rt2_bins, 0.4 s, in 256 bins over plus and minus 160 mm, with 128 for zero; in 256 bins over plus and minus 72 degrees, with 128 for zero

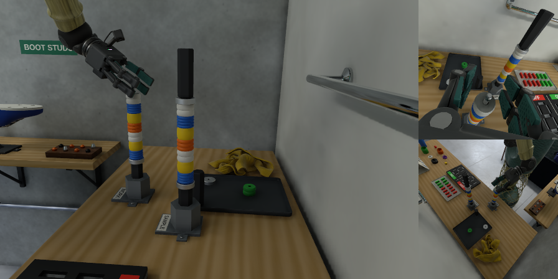R 630 -322 324, 44 -72 -54, -85 -52 1, 54. Base. Camera 302 -1048 404, 59 76 -28, 79 -61 2

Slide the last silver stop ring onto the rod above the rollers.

0 183 103 128 131 130 123 132 128 128 128
